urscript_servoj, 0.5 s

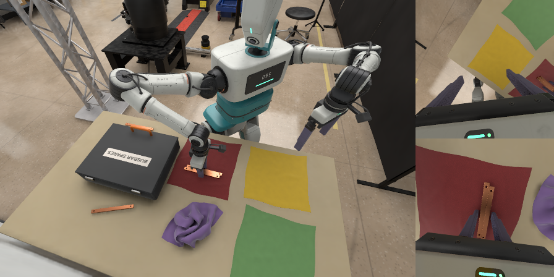R joints 22 112 -41 141 -90 63 -4, 245 -379 15, 0 0 -100, 68 -73 0, 38. L joints 109 9 -84 80 107 -102 74, 441 -7 217, 0 0 -100, 0 -100 0, 128. Torso joints 330. Base. Camera 612 -551 780, -53 30 -79, 51 86 -2
servoj([0.3771, 1.9604, -0.7096, 2.4613, -1.5647, 1.1020, -0.0703]) # right
rq_move(179) # right
servoj([1.9046, 0.1532, -1.4642, 1.3951, 1.8745, -1.7764, 1.2929]) # left
rq_move(0) # left
set_torso([0.330])
set_base([0.000, 0.000, 0.0000])

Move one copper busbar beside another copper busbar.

servoj([0.4505, 2.0357, -0.6655, 2.4610, -1.4227, 1.1472, -0.1535]) # right
set_base([0.000, 0.000, -0.0002])
